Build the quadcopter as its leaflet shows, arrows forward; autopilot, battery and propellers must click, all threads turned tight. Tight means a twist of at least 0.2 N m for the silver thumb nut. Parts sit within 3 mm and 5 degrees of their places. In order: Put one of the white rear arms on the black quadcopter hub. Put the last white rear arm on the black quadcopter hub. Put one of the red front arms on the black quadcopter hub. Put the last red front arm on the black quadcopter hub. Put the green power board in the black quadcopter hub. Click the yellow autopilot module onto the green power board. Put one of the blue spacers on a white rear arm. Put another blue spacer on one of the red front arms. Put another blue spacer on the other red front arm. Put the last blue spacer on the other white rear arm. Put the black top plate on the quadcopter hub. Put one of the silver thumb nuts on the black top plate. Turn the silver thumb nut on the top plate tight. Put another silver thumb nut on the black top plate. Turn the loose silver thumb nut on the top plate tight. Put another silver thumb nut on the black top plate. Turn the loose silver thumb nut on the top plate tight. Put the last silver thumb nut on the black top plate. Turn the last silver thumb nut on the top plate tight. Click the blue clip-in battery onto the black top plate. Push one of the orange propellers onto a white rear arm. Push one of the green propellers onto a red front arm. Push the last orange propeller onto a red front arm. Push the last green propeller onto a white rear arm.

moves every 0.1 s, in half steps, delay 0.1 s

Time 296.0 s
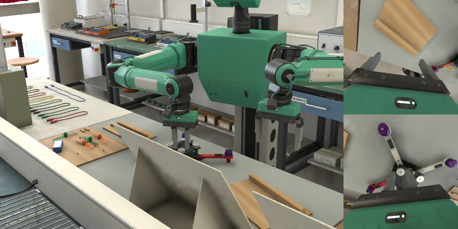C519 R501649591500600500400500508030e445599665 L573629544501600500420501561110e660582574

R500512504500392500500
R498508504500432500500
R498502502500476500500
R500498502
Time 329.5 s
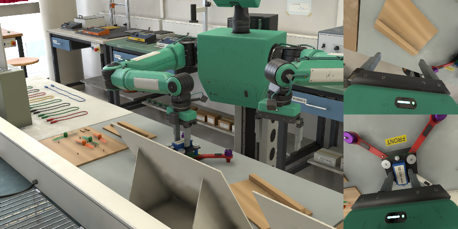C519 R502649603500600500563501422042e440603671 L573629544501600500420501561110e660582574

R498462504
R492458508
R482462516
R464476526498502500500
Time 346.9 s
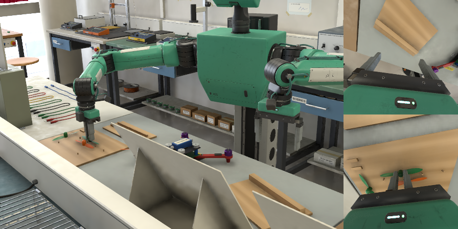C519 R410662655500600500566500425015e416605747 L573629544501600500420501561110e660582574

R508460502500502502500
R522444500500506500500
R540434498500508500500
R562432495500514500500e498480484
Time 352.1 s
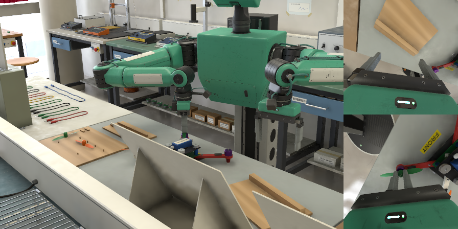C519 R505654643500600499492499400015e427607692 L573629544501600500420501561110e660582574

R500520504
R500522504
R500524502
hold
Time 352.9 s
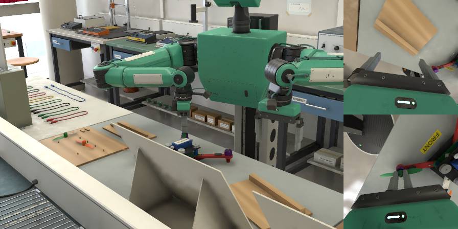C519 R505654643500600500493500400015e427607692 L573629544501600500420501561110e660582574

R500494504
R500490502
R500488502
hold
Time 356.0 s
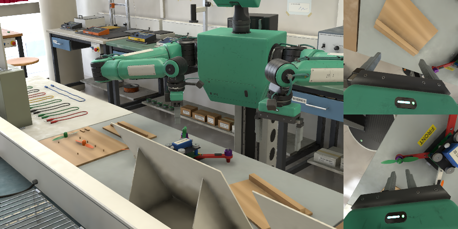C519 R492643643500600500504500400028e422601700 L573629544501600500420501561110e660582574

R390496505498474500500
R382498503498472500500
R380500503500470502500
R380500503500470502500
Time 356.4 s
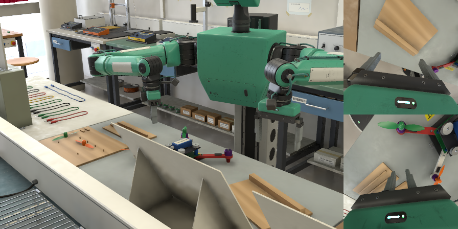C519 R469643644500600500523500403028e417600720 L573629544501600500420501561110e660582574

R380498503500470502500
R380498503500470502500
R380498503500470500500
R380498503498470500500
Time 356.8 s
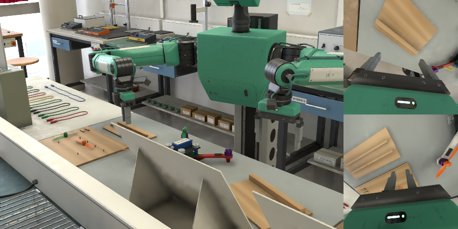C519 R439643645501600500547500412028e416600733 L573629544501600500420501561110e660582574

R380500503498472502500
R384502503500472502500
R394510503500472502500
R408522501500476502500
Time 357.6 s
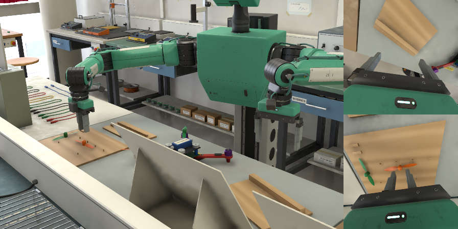C519 R405654646500600500570500429028e416602739 L573629544501600500420501561110e660582574

R498522500
R502510502
R502504502
hold
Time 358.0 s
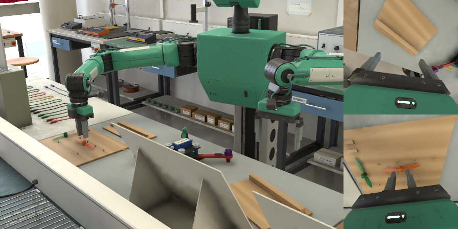C519 R405656646500600500570500429028e416603738 L573629544501600500420501561110e660582574

hold
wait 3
R504498500
hold
R502498502
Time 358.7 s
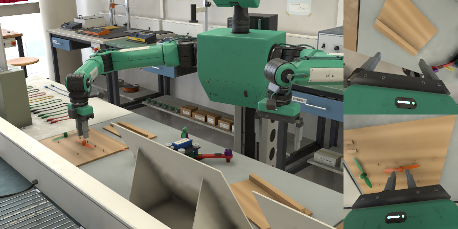C519 R405656646500600500570500429028e416603738 L573629544501600500420501561110e660582574

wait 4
R500506502
R500516502
R502526502
R502528502
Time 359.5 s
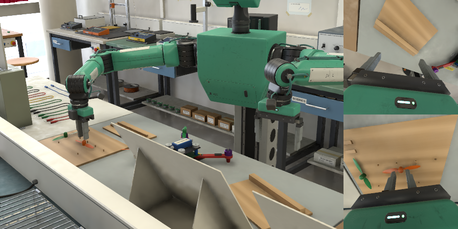C519 R405659646500600500570500429028e416604738 L573629544501600500420501561110e660582574

R502520502
R500510500
R500502500
R502500502500500500472
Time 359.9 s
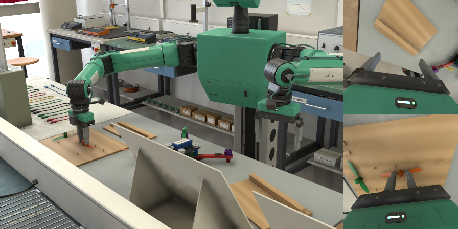C519 R405663646500600500570500429028e416605738 L573629544501600500420501561110e660582574

hold
hold
hold
hold
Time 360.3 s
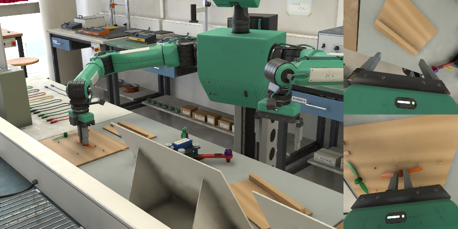C519 R405663646500600501570501429015e416605738 L573629544501600500420501561110e660582574

R500494502
R500486502
R504470500
R510454498
R526440494500498500500
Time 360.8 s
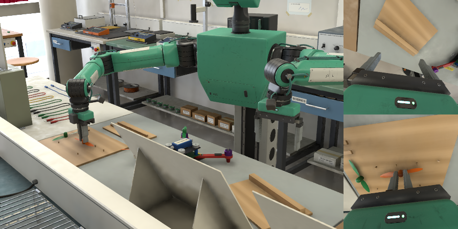C519 R405659646500600500570500429015e416603738 L573629544501600500420501561110e660582574

R544432488500494500500
R568432479500488500500
R590438473500486498500
R608456469500484498500e502482450
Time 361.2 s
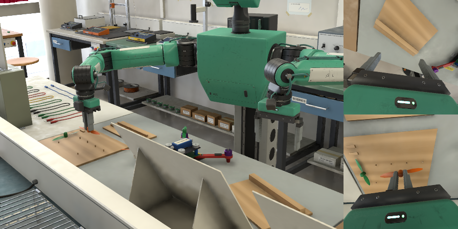C519 R420644641500600500575500434015e416600733 L573629544501600500420501561110e660582574

R616474463500482500500
R620488463500482500500
R620496463500482498500
R620500465500482498500
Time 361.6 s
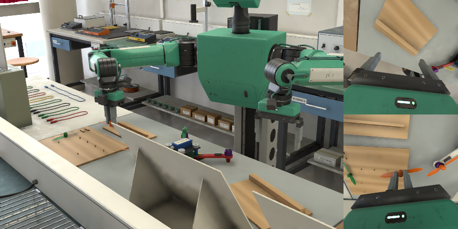C519 R445640632500600500584500445015e417598720 L573629544501600500420501561110e660583574

R620500465500482500500
R620498465500482500500
R620498463500482498500
R620498463500482498500
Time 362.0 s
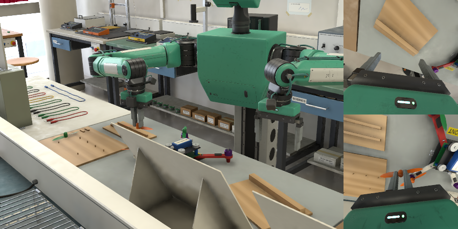C519 R468640624499600500590501456015e422599700 L573629544501600500420501561110e660583574

R618498465500482500500e543498408
R618498465498482500500e551494406
R618500465498482498500e557496408 Le496504498
R618500465500482498500
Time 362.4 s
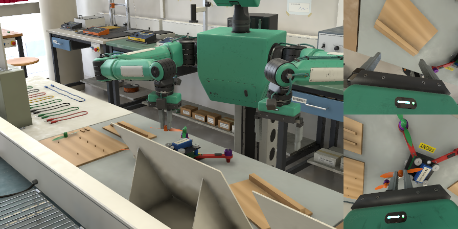C519 R497641615500600500595500470015e433598680 L573630544501600500420501561110e660583574

R618496463498482500500
R620500465498482500500
R618496465500484498500
R608500469500484498500
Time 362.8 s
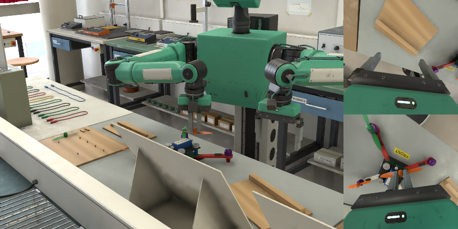C519 R521640607500600500598501482015e450597661 L573629544501600500420501561110e660582574

R596504473498484500500
R574516479498488500500
R554528486498492500500
R530536492
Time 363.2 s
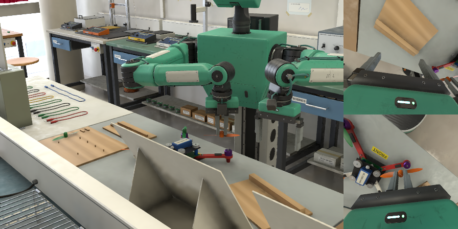C519 R540643600499600501600501492015e464598651 L573629544501600500420501561110e660582574

R514536498498498498500
R502526502
R500512504
R500502502500500500500
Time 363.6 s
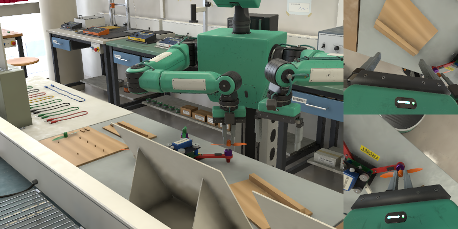C519 R543650599500600500600500493015e465602650 L573629544501600500420501561110e660582574

R500500502
hold
hold
hold
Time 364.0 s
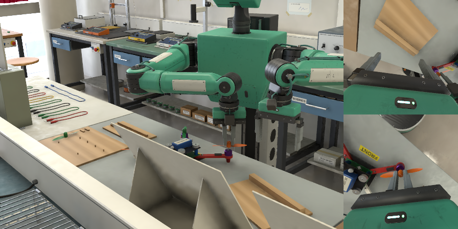C519 R543650599500600500600500493015e465602650 L573629544501600500420501561110e660582574

hold
R498498504
hold
R498498504
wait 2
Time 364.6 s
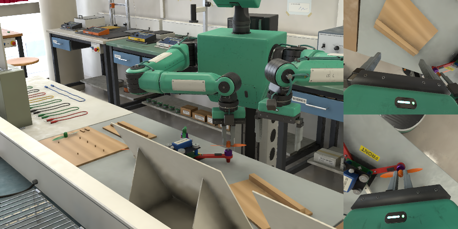C519 R542650600500600500600500493015e465602650 L573629544501600500420501561110e660582574

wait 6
R500500502500502500500
R500502502
R500508504500502500500
R498510504500502500500
R498510502
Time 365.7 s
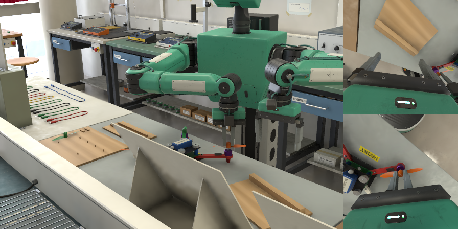C519 R543652600500600500600500492015e465603650 L573629544501600500420501561110e660582574

R500508502
R500506502
hold
R500500504
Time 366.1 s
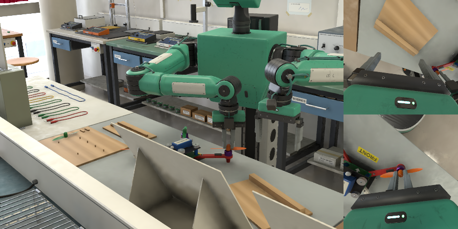C519 R542654599500600500600500492015e465604650 L573629544501600500420501561110e660582574

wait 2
R498504502
R498510502
R498514502
R498520502
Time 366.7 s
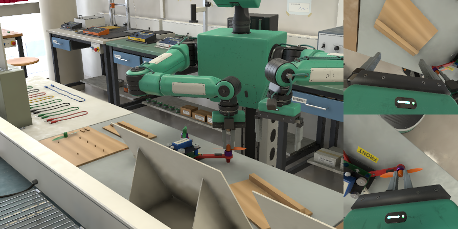C519 R543654600500600500600500492015e465604650 L573629544501600500420501561110e660582574

R498522502
R500522504
R500524504
R500522504
R498516504
R498508504
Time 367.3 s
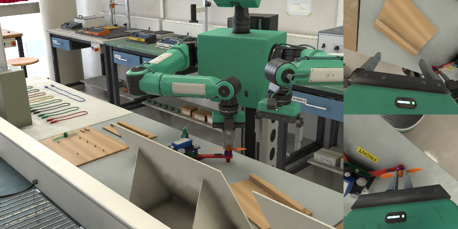C519 R543654600500600500600500492015e465604650 L573629544501600500420501561110e660582574

R498500504
R500494504
R500490504
R500486504
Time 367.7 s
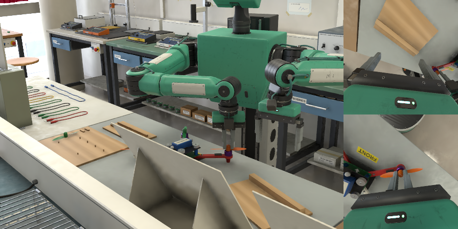C519 R542654600500600500600500492015e465604651 L573629544501600500420501561110e660582574

hold
hold
hold
hold
hold
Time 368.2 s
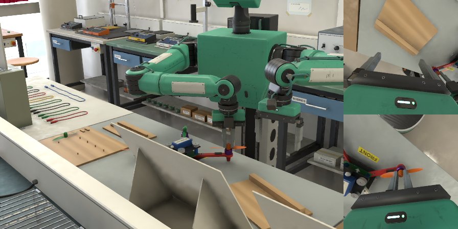C519 R543653600501600500600499492015e465603651 L573629544501600500420501561110e660582574

hold
R498498502
R498502502
R500504502
R500502504
hold
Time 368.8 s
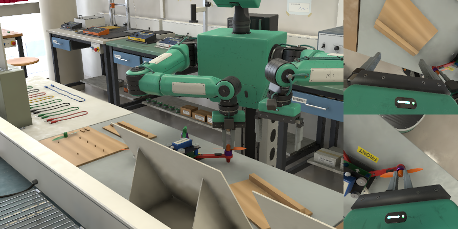C519 R542654600500600500600500492015e465603650 L573629544501600500420501561110e660582574

R500496504500500500510
hold
R500498502
hold
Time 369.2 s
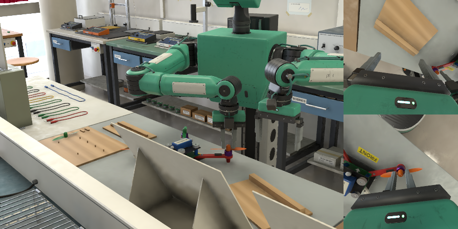C519 R543654600500600500600500492025e465603650 L573629544501600500420501561110e660582574

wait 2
R498494504
R498486504
R496472504
R490462506500498500500
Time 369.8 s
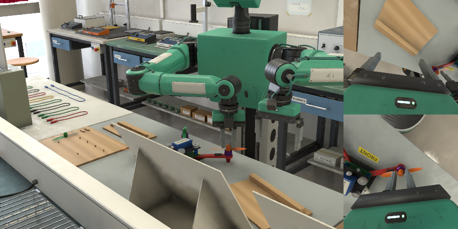C519 R542652600500600500600500492025e465602650 L573629544501600500420501561110e660582574

R474458512500496500500
R456460520500494500503
R432472531500490500500
R414486539500486500500
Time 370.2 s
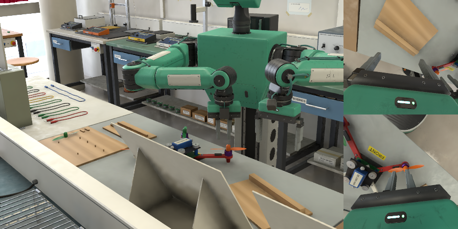C519 R533643604500600500600500497028e457598656 L573629544501600500420501561110e660582574

R402494543500484500500
R394498547500484500500
R392498549500484500500
R390498547500484500500
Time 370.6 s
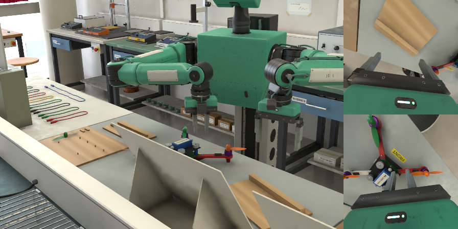C519 R513643612500600500600500507028e439598672 L573629544501600500420501561110e660582574

R390500547500482500500
R390500549502482500500
R390498549502484500500
R390498547500484500500
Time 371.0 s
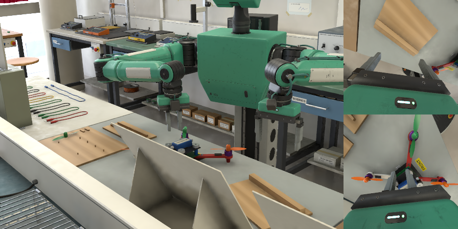C519 R489643622500600500598500520028e425599693 L573629544501600500420501561110e660582574

R390498547500484502500
R390500549500482502500
R392500549500482500500
R390498549500484500500
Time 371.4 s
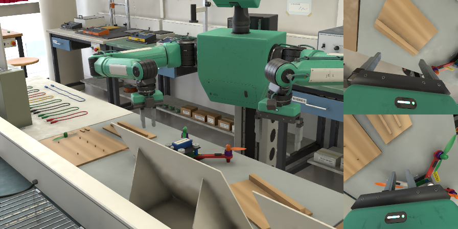C519 R465643633500600500594500533028e418599715 L573629544501600500420501561110e660582574

R390498547500484502500
R390498547502482502500
R392498547502482500500
R392498547500484500500
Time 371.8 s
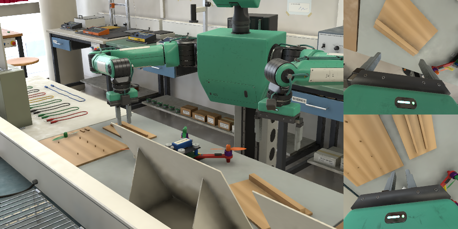C519 R441642643500600500589500545028e415599734 L573629544501600500420501561110e660582574

R390500547500484502500e501494562
R390500547500484502500e502492554
R392498547500482500500e502490546
R392498547500482500500
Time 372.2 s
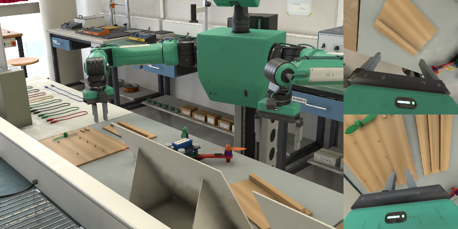C519 R414643655501600500582499558028e416598748 L573629544501600500420501561110e660582574

R392498547500484502500
R396502545500484502500
R406512543500484502500
R418522535500486502500
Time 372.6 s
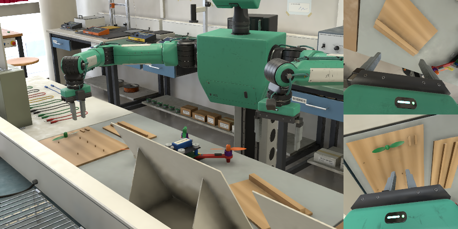C519 R391644665500600500574500567028e417598754 L573629544501600500420501561110e660583574

R438534527500490502500
R460542518500494500500
R480542510
R492536506
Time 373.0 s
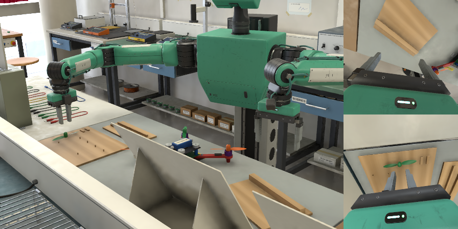C519 R381652669501600500570499571028e417600755 L573629544501600500420501561110e660583574

R500524502
R502510502
R502502500
hold
